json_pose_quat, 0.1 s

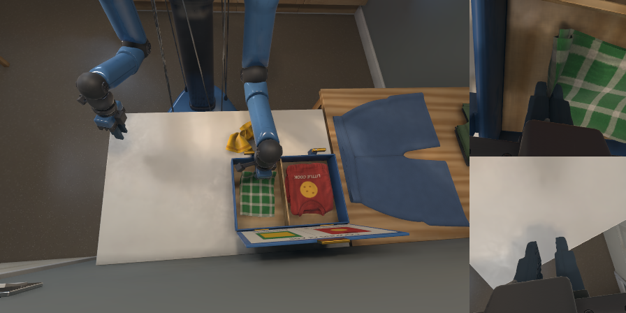R 381 -267 132, 21 0 -98, 95 -25 20, 20. L 532 236 47, 6 1 -100, 100 0 6, 5. Base. Camera 751 64 947, -31 9 -95, 6 100 7
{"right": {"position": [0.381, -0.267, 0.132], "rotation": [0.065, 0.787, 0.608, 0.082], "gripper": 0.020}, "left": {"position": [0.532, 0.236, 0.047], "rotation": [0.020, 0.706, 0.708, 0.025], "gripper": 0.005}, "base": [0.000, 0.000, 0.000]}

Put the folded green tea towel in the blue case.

{"left": {"position": [0.531, 0.236, 0.043], "rotation": [0.015, 0.706, 0.708, 0.019], "gripper": 0.004}}
